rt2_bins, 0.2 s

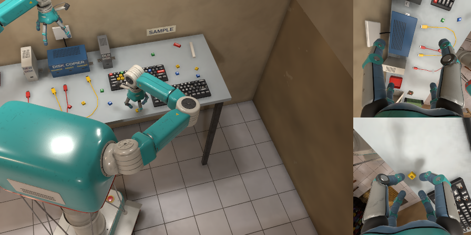R 451 -158 873, 0 0 -100, 63 -78 0, 44, tips 0 -29 123, 28 0 123, 0 29 123, -29 0 123. L 555 255 1121, 0 0 -100, 0 -100 0, 126, tips 0 73 123, 73 0 123, 0 -73 123, -73 0 123. Base. Camera -431 -525 2194, 54 11 -83, 26 -97 5

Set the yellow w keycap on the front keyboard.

0 127 128 111 128 128 128 207 128 138 128 118 128 128 128 118 128 136 128 128 128 128 128 128 128 128 0 128 128 128 128 128 128 128 128 128 128 128 128 128 128 128
